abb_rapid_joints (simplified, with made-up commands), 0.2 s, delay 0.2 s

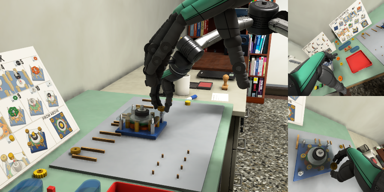R joints 136 55 -124 115 -115 82 -76, 560 -266 77, -1 0 -100, 73 -68 -1, 28, tips 14 25 124, 24 68 125, 6 68 125, -9 41 60, -22 41 54. L joints 114 82 -51 126 93 -101 43, 423 292 307, 0 0 -100, -100 0 0, 96, tips 15 12 123, 21 -106 124, 4 -106 125, -13 -107 122, -28 -104 102. Torso joints 130. Base. Camera 401 732 408, 21 -94 -28, -98 -22 1
T_ROB_R: MoveAbsJ [136.4,54.6,-124.3,114.8,-114.8,82.0,-75.7], v10, fine, tool0;
T_ROB_R: g_MoveTo 27.8;
T_ROB_R: Set_thumb [14.4,25.1,124.3];
T_ROB_R: Set_index [24.0,68.3,125.1];
T_ROB_R: Set_middle [5.9,67.5,124.7];
T_ROB_R: Set_ring [-9.4,40.8,59.8];
T_ROB_R: Set_little [-21.8,40.8,54.2];
T_ROB_L: MoveAbsJ [114.1,81.7,-50.7,126.1,92.8,-100.6,43.3], v10, fine, tool0;
T_ROB_L: g_MoveTo 96.0;
T_ROB_L: Set_thumb [15.1,12.0,123.1];
T_ROB_L: Set_index [21.1,-105.7,124.2];
T_ROB_L: Set_middle [4.0,-106.2,125.3];
T_ROB_L: Set_ring [-12.5,-106.9,121.6];
T_ROB_L: Set_little [-28.1,-104.4,102.2];
Set_torso [129.8];
Set_base [0.0,0.0,0.0];

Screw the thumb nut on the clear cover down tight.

T_ROB_R: MoveAbsJ [137.4,71.1,-124.2,117.5,-110.7,54.4,-130.7], v400, fine, tool0;
T_ROB_R: g_MoveTo 19.3;
T_ROB_R: Set_thumb [15.4,30.1,124.3];
T_ROB_R: Set_index [23.9,64.3,125.1];
T_ROB_R: Set_middle [5.9,64.0,124.7];
T_ROB_R: Set_ring [-10.4,39.8,65.8];
T_ROB_R: Set_little [-20.8,38.8,59.3];
T_ROB_L: MoveAbsJ [114.1,81.7,-50.7,126.2,92.7,-100.6,43.3], v10, fine, tool0;
Set_base [0.0,-0.1,0.0];
